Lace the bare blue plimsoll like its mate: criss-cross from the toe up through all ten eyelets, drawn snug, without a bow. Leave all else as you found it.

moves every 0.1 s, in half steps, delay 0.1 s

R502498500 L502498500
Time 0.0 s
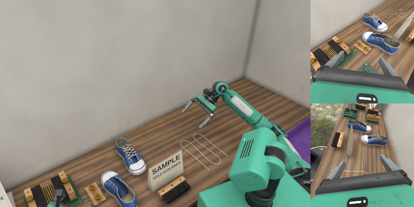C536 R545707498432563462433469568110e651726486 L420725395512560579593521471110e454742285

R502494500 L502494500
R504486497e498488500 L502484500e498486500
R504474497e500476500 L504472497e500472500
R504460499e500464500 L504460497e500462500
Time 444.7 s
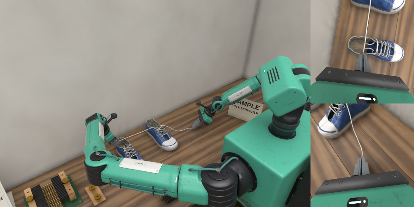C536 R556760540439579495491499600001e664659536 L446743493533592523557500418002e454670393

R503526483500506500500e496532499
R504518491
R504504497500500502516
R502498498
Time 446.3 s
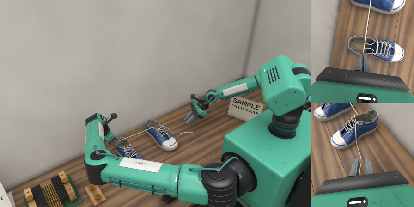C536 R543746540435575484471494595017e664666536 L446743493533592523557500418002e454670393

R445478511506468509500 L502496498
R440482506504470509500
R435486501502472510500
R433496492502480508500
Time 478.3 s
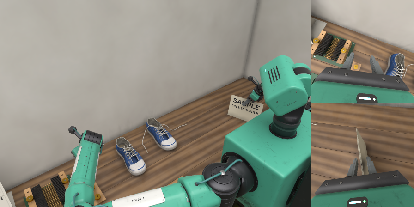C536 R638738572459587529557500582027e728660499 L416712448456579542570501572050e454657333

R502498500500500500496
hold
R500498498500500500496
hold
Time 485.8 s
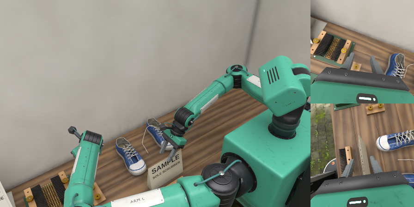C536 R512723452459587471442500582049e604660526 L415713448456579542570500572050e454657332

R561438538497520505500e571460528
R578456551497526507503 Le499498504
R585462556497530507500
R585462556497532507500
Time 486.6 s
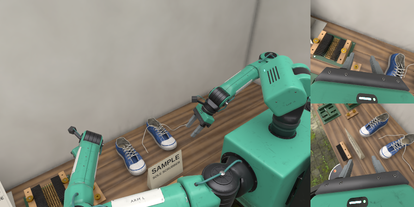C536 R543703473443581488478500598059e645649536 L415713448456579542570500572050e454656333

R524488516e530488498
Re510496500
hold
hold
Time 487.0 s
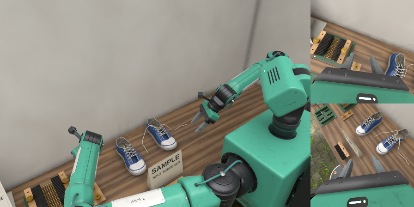C536 R547701476442581491484500599059e654647536 L415712448456579542570500572050e454657332

R504500499
hold
hold
hold
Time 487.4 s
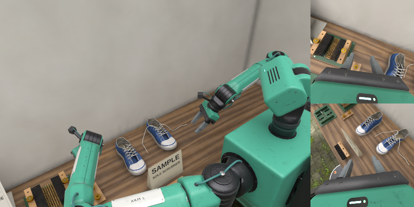C536 R547701476442581491484500599059e654648536 L415713448456579542570500572050e454656333

hold
hold
hold
hold
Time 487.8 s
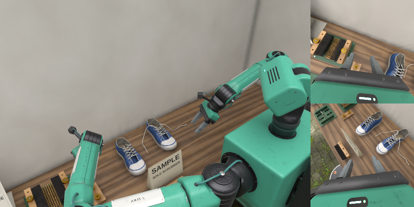C536 R547701476442581491484500599059e654648536 L415713448456579542570500572050e454656333

done
